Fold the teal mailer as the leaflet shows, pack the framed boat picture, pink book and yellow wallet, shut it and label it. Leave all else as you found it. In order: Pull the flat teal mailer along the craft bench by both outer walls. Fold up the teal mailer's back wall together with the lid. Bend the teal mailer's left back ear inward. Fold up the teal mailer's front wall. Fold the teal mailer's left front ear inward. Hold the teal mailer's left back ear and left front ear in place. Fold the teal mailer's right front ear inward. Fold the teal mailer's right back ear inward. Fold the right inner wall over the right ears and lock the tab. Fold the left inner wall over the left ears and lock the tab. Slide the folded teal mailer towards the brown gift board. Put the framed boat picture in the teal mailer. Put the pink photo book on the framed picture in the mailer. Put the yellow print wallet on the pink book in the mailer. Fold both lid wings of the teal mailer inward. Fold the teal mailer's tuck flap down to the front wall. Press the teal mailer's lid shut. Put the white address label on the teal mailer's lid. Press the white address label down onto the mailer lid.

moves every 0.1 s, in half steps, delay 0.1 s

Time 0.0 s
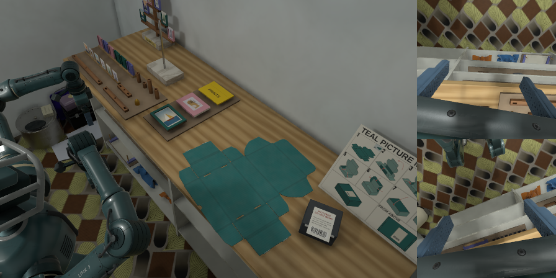C546 R413719404500600500450500586110e454677342 L373726498500600500449500586110e305684470

hold
E490506
E464521
E432541
E406557
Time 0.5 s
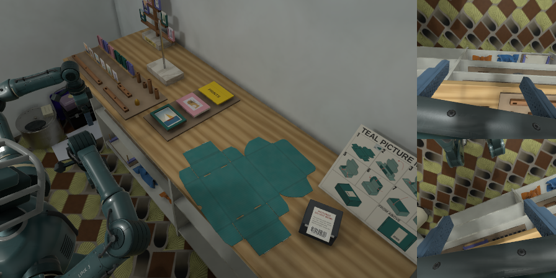C546 R413719404500600500450500586110e454677342 L373726498499600500449500586110e305684470

E398561
E413552
E444533
hold
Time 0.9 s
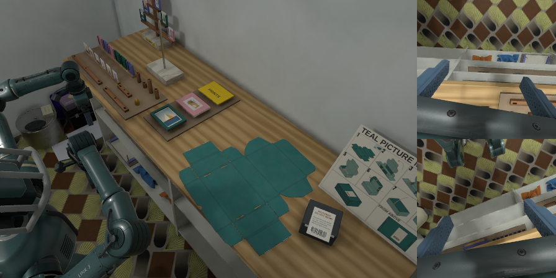C546 R413719404500600500450500586110e454677342 L373726498499600500449500586110e305684470

hold
hold
hold
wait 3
R500492500e500492500 L500492500e500492500
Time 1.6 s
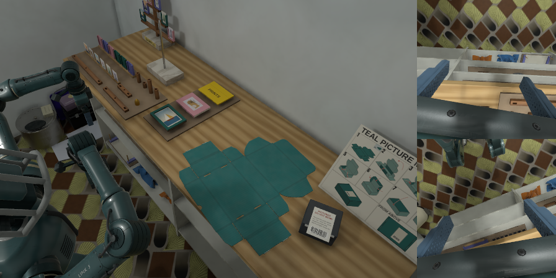C546 R413719404500600500450500586110e454677342 L373726498499600500449500586110e305684470

R500480500e500480500 L500480500e500480500
R500468500e500468500 L500468500e500468500
R500458500e500460500 L500458500e500460500
R500448500e497454501 L500448500e501452498
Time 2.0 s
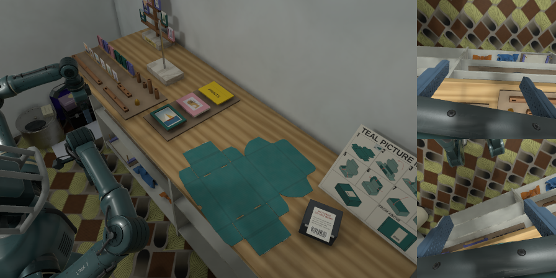C546 R413714404500600500450500586110e454673342 L373720498499600500449500586110e305680470

R500448500e497454501 L500448500e501452498
R500452500e498456499 L500452500e501454498
R500460500e500458500 L500460500e500460500
R500460500e500460500 L500460500e500460500
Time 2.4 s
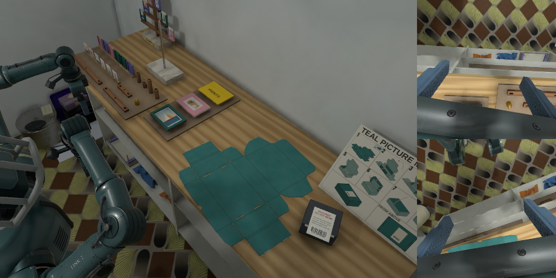C546 R413703404500600500450500586110e454663342 L373710498499600500449500586110e306670470

R500462500e502462501 L500462500e499462502
R500460500e502460501 L500460500e500460500
R500460500e500458500 L500460500e500458500
R500460500e500458500 L500460500e500458500
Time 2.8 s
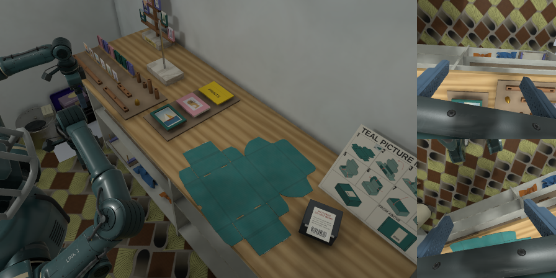C546 R413694404500600500450500586110e454655342 L373701498499600500449500586110e305661470

R500458500e500458500 L500458500e500458500
R500458500e500458500 L500458500e500458500
R500458500e500458500 L500456500e500458500
R500458500e500458500 L501458498e500458500
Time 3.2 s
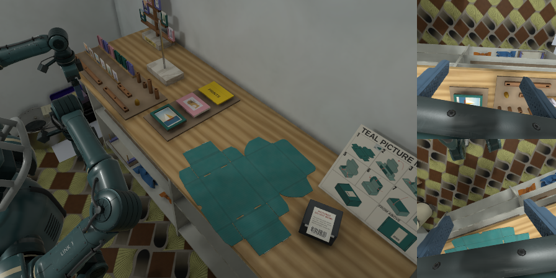C546 R413685404500600500450500586110e454646342 L373692498499600500449500586110e305652470

R500462500e500458500 L500462500e499460502
R500470500e503462499 L500472500e498464503
R500484500e503476499 L500484500e498476503
hold
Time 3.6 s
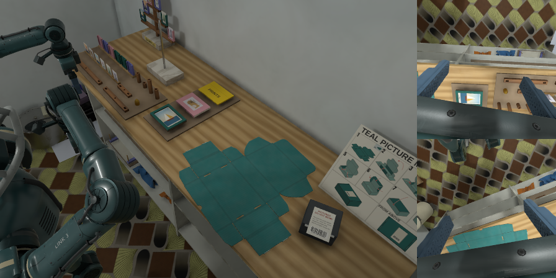C546 R413678404500600500449500586110e454637342 L373685498500600500449500586110e305644470

hold
R500498500
hold
L500498500
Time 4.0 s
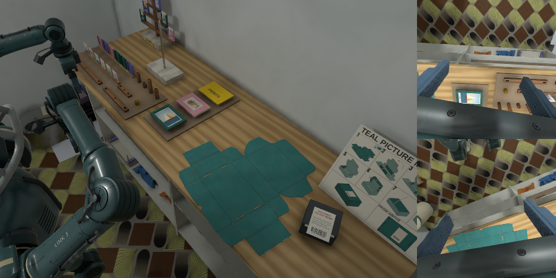C546 R413678404500600500450500586110e454636342 L373685498500600500449500586110e305643470

B501499501
B506495504
B514488508
B522481512
B529476516
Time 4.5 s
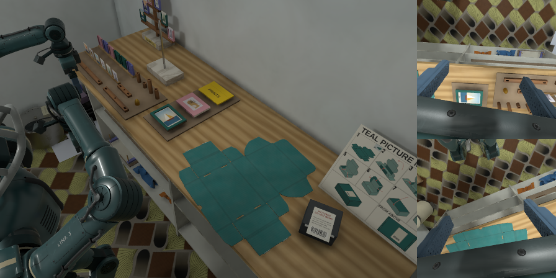C546 R415678404500600500449500586110e458636343 L374685498500600500448500585110e307643469

B535471519
B539468521
B541466523
B542466524
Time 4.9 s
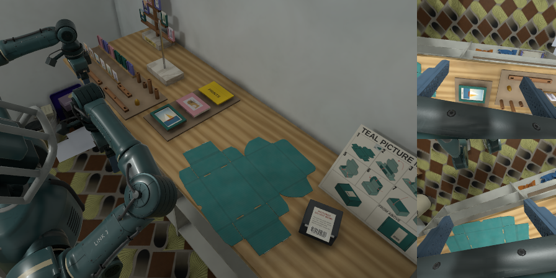C546 R431678405500600500444500583110e476636345 L385685496500600500443500582110e319643463

B541466524
B539468522
B535471520
B530475517
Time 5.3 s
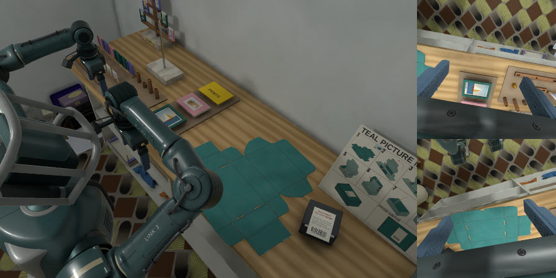C546 R451678406500600500438500579110e499636350 L398685494500600499438500578110e334643457

B524480513
B516487509
B508493505
hold
